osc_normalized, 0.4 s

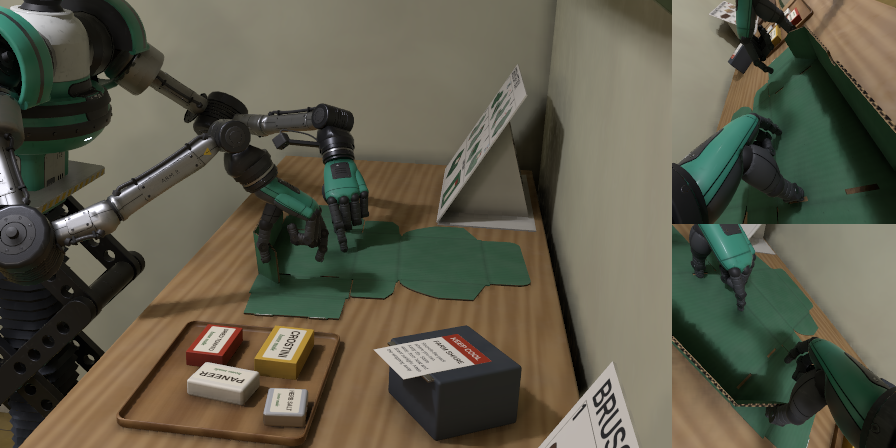R 511 -163 52, -2 -2 -100, 95 32 -3, 48, tips 14 3 123, 15 89 124, 6 44 74, -10 40 66, -21 39 60. L 554 48 14, 10 2 -99, -27 96 -1, 60, tips 13 4 124, 14 -99 125, 6 -44 73, -10 -41 65, -21 -39 59. Base. Camera 770 -1414 533, -14 94 -32, 99 16 2

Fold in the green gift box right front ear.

[0.033, 0.332, 0.010, -0.044, 0.124, -0.003, 0.03, 0.000, 0.000, 0.000, 0.000, 0.000, 0.000, 0.000, 0.000, 0.000, 0.000, 0.000, 0.000, 0.000, 0.000, 0.000, 0.000, 0.000, 0.000, 0.000, 0.000, 0.000, -0.22, 0.000, 0.000, 0.000, 0.000, 0.000, 0.000, 0.000, 0.000, 0.000, 0.000, 0.000, 0.000, 0.000, 0.000, 0.000, 0.000, 0.000, 0.000]
